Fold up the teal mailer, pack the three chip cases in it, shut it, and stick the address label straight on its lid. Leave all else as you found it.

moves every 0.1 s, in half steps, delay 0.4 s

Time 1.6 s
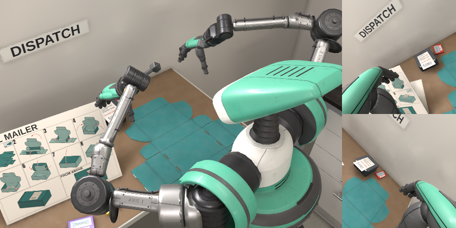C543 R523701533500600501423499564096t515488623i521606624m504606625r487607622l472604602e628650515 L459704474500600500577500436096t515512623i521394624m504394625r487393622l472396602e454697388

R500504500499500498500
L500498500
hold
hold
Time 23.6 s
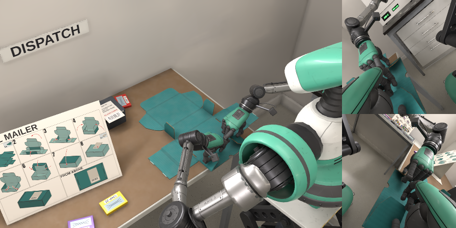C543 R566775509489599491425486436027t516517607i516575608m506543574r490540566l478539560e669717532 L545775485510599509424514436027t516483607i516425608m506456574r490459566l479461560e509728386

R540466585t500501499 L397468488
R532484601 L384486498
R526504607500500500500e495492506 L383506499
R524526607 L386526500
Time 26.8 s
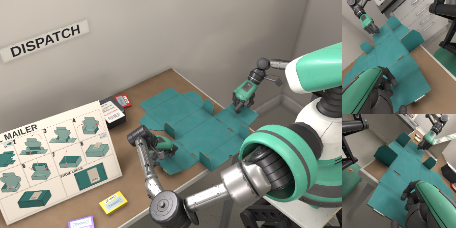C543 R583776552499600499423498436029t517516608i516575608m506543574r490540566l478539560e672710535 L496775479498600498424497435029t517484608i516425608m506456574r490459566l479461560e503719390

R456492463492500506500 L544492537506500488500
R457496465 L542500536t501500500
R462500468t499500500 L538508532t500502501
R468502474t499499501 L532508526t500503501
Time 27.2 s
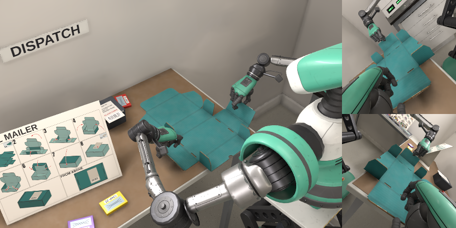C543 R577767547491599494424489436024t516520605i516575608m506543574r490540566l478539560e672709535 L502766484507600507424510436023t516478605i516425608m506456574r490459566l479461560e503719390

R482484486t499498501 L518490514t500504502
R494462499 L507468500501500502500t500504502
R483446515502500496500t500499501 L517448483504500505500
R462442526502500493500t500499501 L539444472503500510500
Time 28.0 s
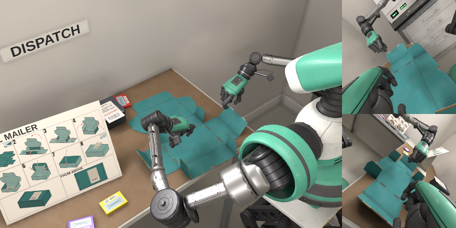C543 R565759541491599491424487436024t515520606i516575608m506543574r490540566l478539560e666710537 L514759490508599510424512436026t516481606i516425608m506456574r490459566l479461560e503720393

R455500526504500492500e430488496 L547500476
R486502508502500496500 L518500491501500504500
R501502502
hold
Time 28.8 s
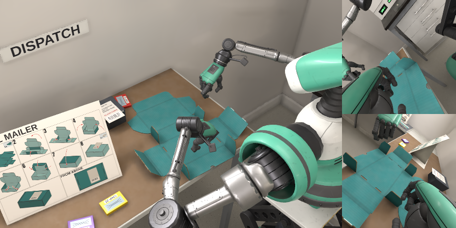C543 R547755551505600494424500435026t516519606i516575608m506543574r490540566l478539560e636706539 L532755480488598513424499435026t516482606i516425608m506456574r490459566l479461560e502714380

Lt502514516i501481517m499491532r499499525l501503513
Lt499525516i503476514m498462547r496474551l499491538
Lt499526509i504481507m498441539r497445552l494460547
Lt498517502m499446520r498436531l491438531
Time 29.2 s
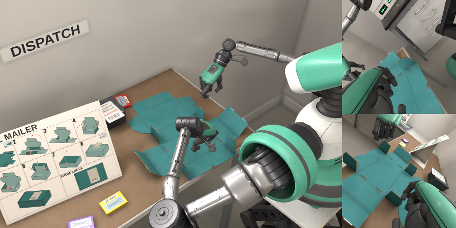C543 R547755551505600495424500435026t516519606i516575608m506543574r490540566l478539560e636706539 L532755480488598513424500435026t516482607i516424609m506456575r490459566l479461560e502714380

Lt499508499i502495500m500471504l494447508
Lm500489499r501482498l498472495
Li501498499r500493498l501488494
Rt500499501i500501502m500500501 Lr500497499l500493496
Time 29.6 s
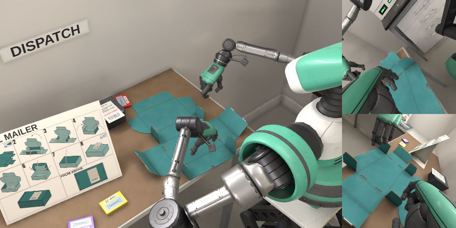C543 R547755551505600495424500435026t516519606i516575608m506543574r490540566l478539560e636706539 L532755480488598513424500435077t516504624i519399625m504425622r487439615l478454597e502714380

Rt501495508i500507510m499501511r500499505l501499501
Rt503485516i501519517m498512533r499501525l502497513
Rt499476516i503524514m498541547r497527550l499509538
Rt499475509i504519507m499555540r495552551l493541547
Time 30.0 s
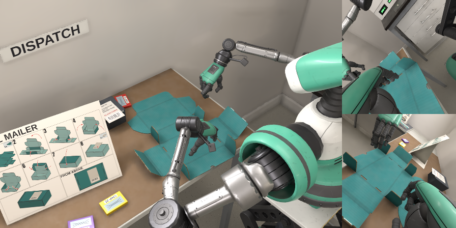C543 R547755552505600495424500435026t516519606i516575608m506543574r490540566l478539560e636706539 L532755480489598513424500435096t516512623i521397625m504394625r487394622l472400604e502714380

Rt500484502i504509501m500546519r498564530l491562531
Rt499493499i503505499m500529503r500538509l494556507
Rt498497499m500513499r502519498l498528495
Rr501508498l501511495
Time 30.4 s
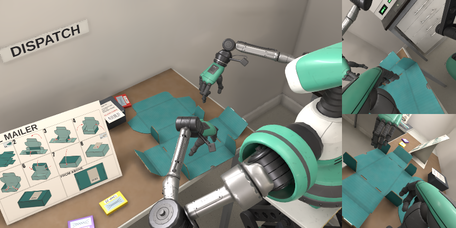C543 R547755552505600495424500435066t517500623i518598625m504565616r489549605l480539585e636706539 L532755480489598513424500435096t516512623i521399626m504394625r487393622l472399604e502714380

Rt499499500m500503500l500505497
hold
Rl500502499
hold
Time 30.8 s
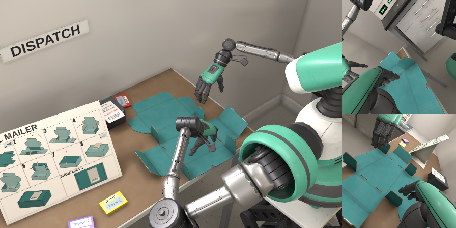C543 R547755551505600495424500435096t516489623i521602625m504605625r488601623l471600605e636706539 L532755480488598513424500435096t516512623i521399626m504394625r487393622l472399604e502714380

hold
hold
R495498496500502500500t500502501i499500500m500498500r500498500l500498501 L492498496500502500500t499493501i500499500m500503500r500502500l500503502
R491498492t500504501i500497500m500495500r500495500l500496502 L484498492502504499500t499491501i500502500m500505500r500505500l500505503
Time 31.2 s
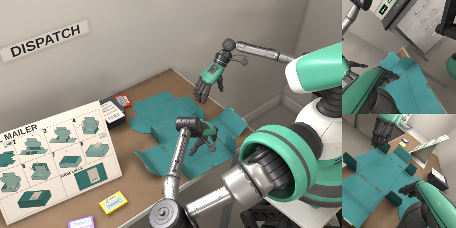C543 R547755551505600495424500435096t515488623i521602625m504607625r488606622l472604602e636706539 L532755480488598513424500435096t516512623i521399626m504394625r487393622l472399604e502714380

R489498488500504500500t500505501i500498500l500497502 L480500490500504500500t500491501m500505500r500505500
R489500485500504500500t500506501m500495500r500495500 L480500490500504500500t500494500i500503499m500505500r500505500l500504502
R491500487500504500500t500505501m500495500r500495500 L481498491t500494500i500504499m500505500r500505500l500505502
R489500488t500504500m500495500r500495500l500498501 L481500491500504500500t500494500i500504500m500505500r500505500l500505502
R489498488500504500500i500508498m500495500r500495500l500497502 L480500490t500494500i500506500m500505500r500505500
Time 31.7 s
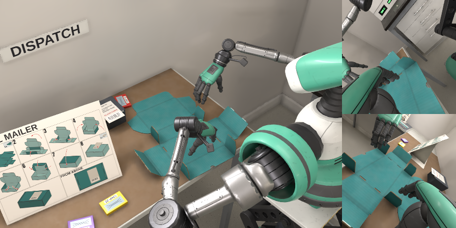C543 R546755551504600494423500436096t515489623i521601626m504606625r488605622l472603603e636706539 L531754480489598513423500436096t515509624i521399626m504395625r487394622l472400605e502713379

R489500488500504500500m500495500r500495500 L480500490500504500500t500493500i500506500m500505500r500505500l500505501
R490500490500504500500t500501499m500495500r500495500l500497501 L481500491t500494500m500505500r500505500l500505501
R489500488t500504500i500503499m500495500r500495500l500495502 L481502491500504500500t500495500i500506500m500505500r500505500l500505500
R491502487500504500500t500506500m500495500r500495500l500495502 L481502491t500495500i500506500m500505500r500505500l500504500
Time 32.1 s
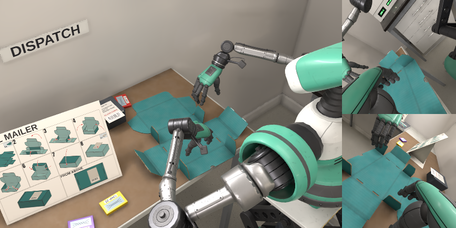C543 R543755548504600494421500438086t515496625i521595627m504598625r488598622l472601604e635706539 L527754478489598514421500438080t515499624i521404625m504402625r487402622l472408608e502711376

R491502487m500495500r500495500l500494502 L483502490500504500500t500495500i500506500m500505500r500505500l500504500
R490504490500504500500t500505500m500495500r500495500l500495501 L483502490t500495500i500506500m500505500r500505500l500504500
R490504490t500505500m500495500r500495500l500497500 L481504491500504500500t500496500i501506500m500505500r500505500l500504500
R490506490500504500500t500505500m500495500r500495500 L481506491t500496500i501505500m500505500r500505500l500504500
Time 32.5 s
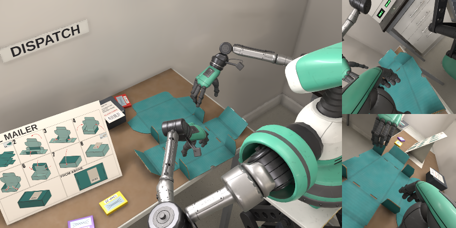C543 R541755546504600494420500440084t515498624i521603625m504592625r488592622l472594607e635707538 L522755476490598514420500440067t515492624i521411625m504408625r487408621l473414610e502709374

R490506490t500505500m500495500r500495500 L483506490500504500500t500497500i500505500m500505500r500505500l500504500
R492510489500504500500t500504500m500495500r500495500l499503498 L484508492t500497500i500505500m500505500r500505500l500504500
R492512489t500504500m500495500r500495500l499503498 L485512493498502501500t500497500i500505500m500505500r500505500l500504500
R491514492t500504500m500495500r500495500l499508498 L486514495498502501500t500497500i500504500m500505500r500505500l500504500
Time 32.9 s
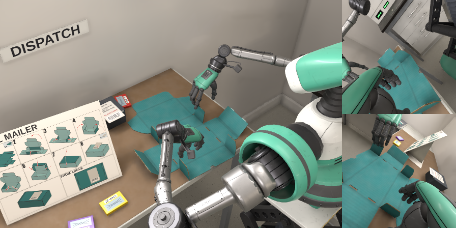C543 R539756543504600494418500442075t515505624i521602625m504586625r488586622l473584611e634707538 L519755474490598515418500442055t515486624i521418625m504414625r488414621l473419609e502708373

R494514495501502502500t500504500m500495500r500495500 L488516494500502500500t500497500i500504500m500505500r500505500l500504500
R496516495t500504500m500495500r500495500 L491518494500502500500t500497500i500504500m500505500r500505500l500504500
R498518497500502500500t500504500m500495500r500495500 L495518496500502500500t500496500i500504500m500505500r500505500l500505500
R499520498t500504500m500495500r500495500 L497520500i500504500m500505500r500505500l500505500
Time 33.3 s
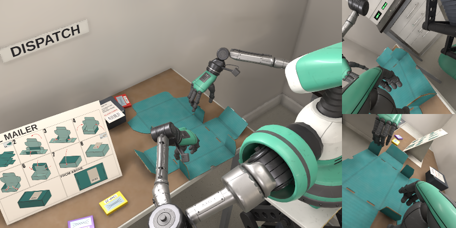C543 R537758541504600494417500445066t515510624i521602625m504580625r488580622l474583611e633709537 L515757472490598515417500444045t515483624i521425625m504420625r488420621l473424609e502708372

R500520500m500495500r500495500 L497520500t500496500i500504500m500505500r500505500l500505500
R500520500t500503500m500495500r500495500 L500520500t500496500i500504500m500505500r500505500l500505500
R499518498t499503500m500495500r500495500 L500518500t500496500i500504500m500505500r500505500l500505500
R499512498m500495500r499495500 L502512499t500496500i500504500m500505500r500505500l500506500
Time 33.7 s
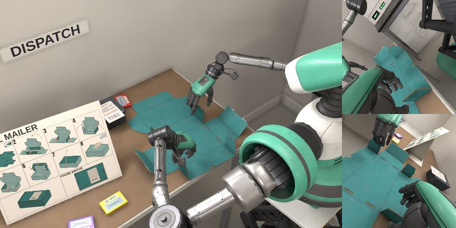C543 R536761540504600494416500445059t515514624i521602625m504574625r488574622l472590609e632710537 L513761471491598515416500445036t515479624i521429625m504426625r488426622l472429609e503708372

Rt500503500m500495500r499495500 Lt500496500i500504500m500505500r500505500l500506500
Rt500503500m500495500r500495500 Lt500496500i500504500m500505500r500505500l500506500
Rt500503500m500495500r500495500 Lt500496500i500504500m500505500r500505500l500506500
Rt500503500m500495500r500495500 Lt500496500i500504500m500505500r500505500l500506500
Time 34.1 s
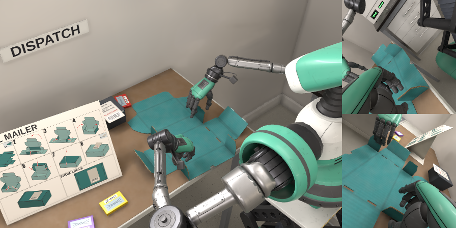C543 R536766540504600494416500446052t515518624i521602625m504568625r488568622l472591609e632712536 L513765471491598515416500445026t515475624i521434625m504433625r488432622l472436609e503710372

Rt500503500m500495500r500495500 Lt500495500i500504500m500505500r500505500
Rt500503500m500495500r500495500 Lt500495500i500505500m500505500r500505500
Rt500504500m500495500r500495500 Lt500495500i500505500m500505500r500505500
Rm500495500r500495500 Lt500495500i500505500m500505500r500505500
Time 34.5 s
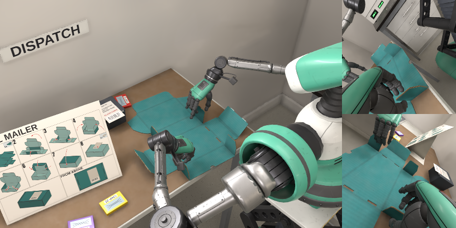C543 R536766540504600494416500446047t515521624i521602625m504563625r487562622l472591609e632712536 L513766471491598515416500445018t515471624i521438625m504438625r488438622l472442609e503710372

Rt500504500m500495500r500495500 Lt500495500i500505500m500505500r500505500
Rt500504500m500496500 L500500500t500495500i500504500
Rt500504500 Lt500492497i500504498m500502498r500505500l501503500
Rt500504500 Lt502475489i499512494m500506496r500503500
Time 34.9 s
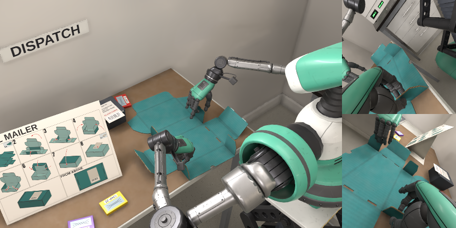C543 R536766540504600494416500446040t515525624i521602625m504556626r488556622l472591609e632712536 L513766471491598515416500445006t515465624i521444625m504445625r488444622l472447609e503710372

Rt500503500 Lt505462478i498519490m500510494
Rt500503500 Lt506460476i498522488m501512493
Rt500504500 Li497523488m501513493r500501500l500501500
Lm501514493
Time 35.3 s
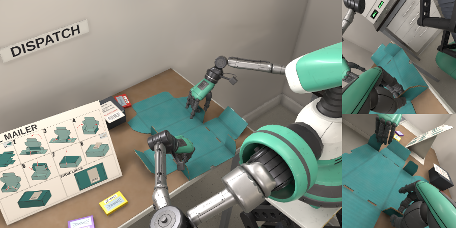C543 R536766540504600494416500446033t515529624i521602625m504551626r488551622l472591609e632712536 L513766471491598515416500445000t515463625i521448626m504448626r488449622l472447609e503710372

Rt500504500 Lt506463478
Rt500505498i500498500m500498498r500513500 Lm504514492
Rt502521492i500489503m500493496r500521500l500499500
Rt504534482i500480503m501488493l500498501
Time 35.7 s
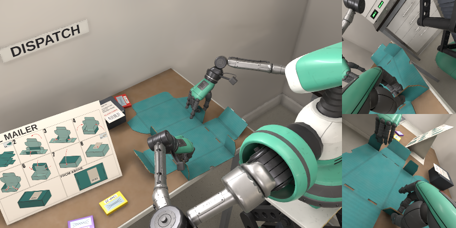C543 R536766540504600494416500446029t515532625i521602625m504551626r488551622l472591609e632712536 L513766471491598515416500445000t515459623i521447625m505447625r488452622l473450609e503710372

Rt505537479i500480502m501486492l500497501 Lt504469483i497521489m504513493
Rt504531482i499486501m500482491l500497501 Lt503475487i498518491m504511494
Rt502526485i499495500m497479489l501498500
Rt503534485i500489495m501473487r500496500 Lt503472486i498519491m503512494
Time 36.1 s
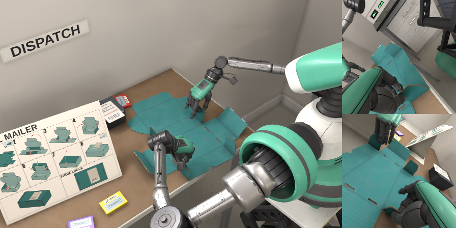C543 R536766540504600494416500446022t516537624i521597627m504551625r488561622l472590609e632712536 L513766471491598515416500445000t516458623i522447625m501447625r488453622l473451610e503710372

Rt504537484i500490494m501473486r500490500
Rt504538482i500491493r500486500l500499500 Lt505467482i500520490m501513493
Rm503470483r500487500 Lt506464479i499522489m503514492
Rt505536478i500498499m503465479r500493498l500498500 L500500500t506462478i499523488m504515492
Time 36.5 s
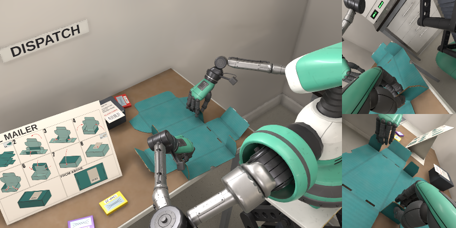C543 R536766540503600494416500445004t516546621i520574629m505556627r488572622l472587610e632712536 L513766471491598515416500446000t515459623i520448625m503447625r488453622l473451610e503710372

Rr501493497
R509502513500500500500m504465478r501492497 L515500507500498500500
R521502525500496500500r501494498l500499500 L533500515500494500500
R526502533502494499500 L545500521500490500500
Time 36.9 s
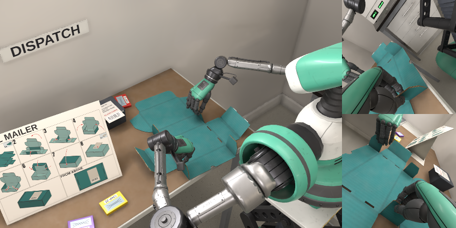C543 R535766539503600494417499445000t515551623i520565624m503560630r487563623l473586609e632712535 L513766471491598515416500446000t514460623i521448625m501447625r488453622l473451610e503710372

R528502532502494499500e510490507 L549500523500490500500m504516491
R528502532502496499500m504464477l500499500 L548498522498492501500
R526500533502496499500 L548498522498492501500
R526500533500494500500 L548500522500490500500
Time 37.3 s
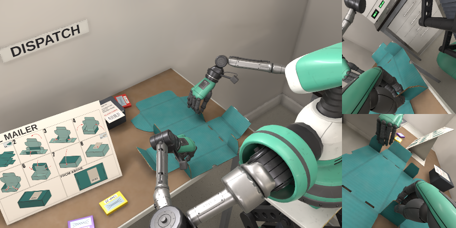C543 R537766541503600494418499443000t515551623i520565624m503560630r487562623l473584609e632712536 L516766472491598515417501444000t514459623i521448625m501447625r488453622l473451610e503711373

R525500531500494500500 L548500522500490500500
R518500521t505535479i500499500m504463476l500499500 L535498514500494500500
R508500511502500499500
hold
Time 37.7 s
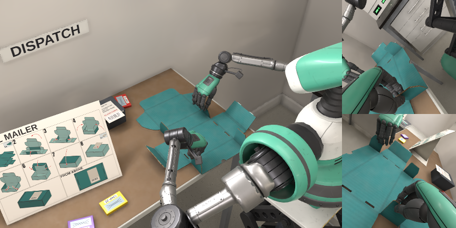C543 R543766547504600494422499438000t515551623i520565624m503560630r487562623l473583610e634711537 L526766477489598514421500439000t515459623i521448625m504447626r488453622l473451610e504715376

Rm504463475l500499500
hold
hold
R503504500503504500500 L498502501498500497500
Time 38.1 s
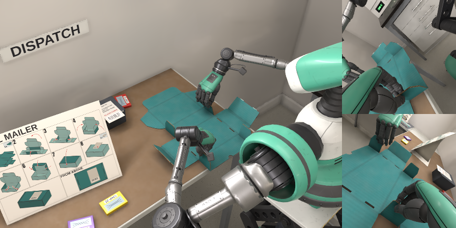C543 R546766551504600494424499434000t515551623i520565624m503560630r487562623l472582610e635710537 L532766480489598513424500435000t515459623i521448625m504447626r488453622l473451610e505718379

R505506496507504502500 L496506505495500496500
R511508492512504509500 L493506510488500491500
R516506488518504514500 L488504514479500485500
R519504486523502518500 L484504519473500480500
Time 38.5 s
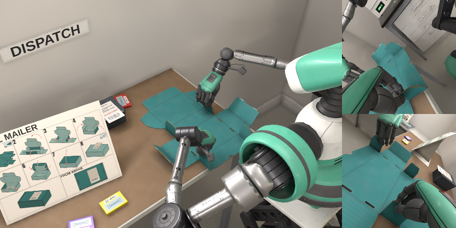C543 R546766551504600494425499434000t515551623i520565624m503560630r487562623l472581610e634710537 L532766480489598514424500435000t515459623i521448625m504447626r488453622l473451610e505718379

R523504483525502521500 L482504523471500477500
R523506481527502523500t505533480i500499500r501493497l500499500 L481506524469500475500
R523508478527502523500 L478510524469500475500
R525510477520502517500e564494496 L478512524474500482500
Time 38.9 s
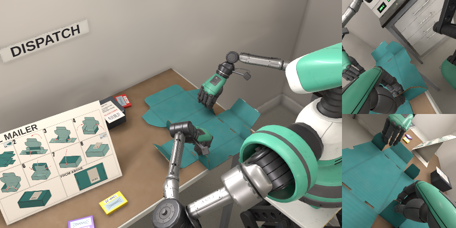C543 R548767549496600504424500435000t515551623i520566624m503559630r487562623l472581610e642711538 L531766482497600504424500436000t515459623i521448625m504447625r488453622l473451610e504720384

R527514475512502509500 L479516525482498489500
R525518477505502504500 L481520524490498493500
R522522476t505531482i500495499l500499500 L481524521
R521528477 L481530519496500498500
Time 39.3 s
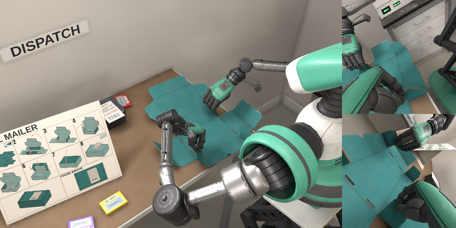C543 R552766546480595522424500435000t515552623i520567625m503559630r487563623l472580610e657712537 L527766486515597483423501436000t515459623i521449625m504447625r488453622l473451610e504723398

R522538476 L485534516t507461476m501514492
R523548478t507536476i501493498m503475488r501492497l500499500 L488536514
R525556479 L491536512
R523564483 L492534506
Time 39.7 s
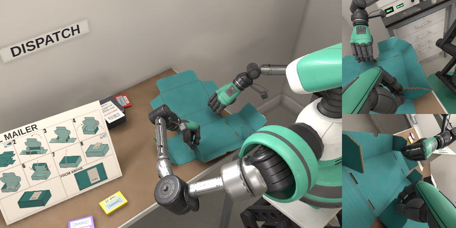C543 R556767542477594527424499435000t514553622i520570625m503559630r487562623l472580610e665711536 L524767490520595478424501435000t515459623i521449625m504446626r488453622l473451610e505723407

R521570485 L495532504
R496502505500500500500 L498502504500500500500
R496502508
hold
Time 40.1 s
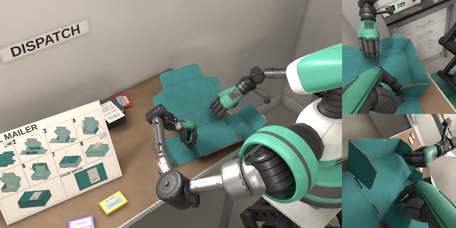C543 R558768539474592529423498436000t510557621i519576626m502562631r487563622l472579610e668711536 L521770494521595477424501435000t515458623i521448625m509445626r488453622l473451610e506724411

hold
R500512497
hold
hold
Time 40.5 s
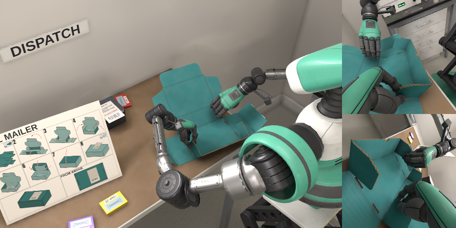C543 R558768539473592530422498437000t512557621i521575625m503562631r488562623l472579610e670711535 L522770494522595477424502435000t515458623i521448625m509445626r488453622l473451609e506724412

R500510500495504496500t503518491i500494499m501485495r500496498l500499500
R503506500494508495500t499500500i500499500m500499500r500499500l500501500 L497506502
R502504503492510493500t500499500i500501500m500501500r500501500
R504502505491512492500t501498500i500502500m501501499r500501500l500503500
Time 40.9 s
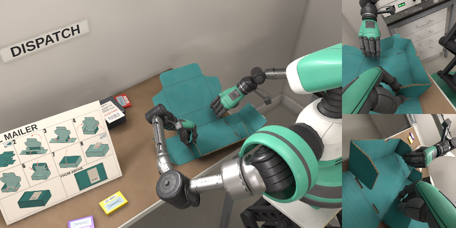C543 R558768539474592530422498437000t512557621i521575625m503562631r488562623l472579610e669711535 L522770494521595477424502435000t515458623i521448625m509445626r488453622l473451609e506724412

R505500506490512493500t501498500i500503500m501501499r500502499l500503500
R506500505490510493500t501497500i500503500m501501499r501502499l500503500
R505498506490510493500t503483501i500508500m501509498r501506499l500508500
R502494509490508493500t504469501i500512500m501512497r501507498l501509499
